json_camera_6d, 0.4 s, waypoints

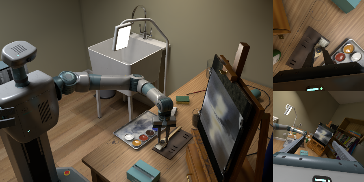R -415 84 886, 91 -17 38, 41 18 -89, 128. L 154 289 1566, 0 84 55, -100 4 -5, 33. Base. Camera 1147, -1 -84 -54
{"right": {"position": [-0.415, 0.084, 0.886], "rotation": [-0.086, -0.968, -0.236, 0.412, 0.181, -0.893], "gripper": 0.128}, "left": {"position": [0.154, 0.289, 1.566], "rotation": [0.061, 0.549, -0.834, -0.998, 0.038, -0.048], "gripper": 0.033}, "base": [0.000, 0.000, 0.000]}

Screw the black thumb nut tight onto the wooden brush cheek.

{"right": {"position": [-0.415, 0.084, 0.886], "rotation": [-0.087, -0.968, -0.235, 0.412, 0.180, -0.893], "gripper": 0.128}, "left": {"position": [0.154, 0.289, 1.566], "rotation": [0.868, 0.267, -0.418, -0.496, 0.479, -0.724], "gripper": 0.033}, "base": [0.000, 0.000, 0.000]}
